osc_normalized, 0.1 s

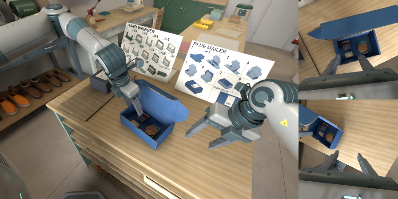R 559 -283 152, 0 31 -95, 37 -88 -29, 78. L 533 7 116, 27 -9 -96, -11 -99 6, 68. Base. Camera 231 -298 576, 58 44 -69, 65 -76 6

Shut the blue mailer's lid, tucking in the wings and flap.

[0.023, 0.004, -0.003, 0.000, 0.001, 0.007, -0.22, 0.010, 0.142, 0.020, -0.024, 0.024, -0.051, -0.06, 0.000, 0.000, 0.000]
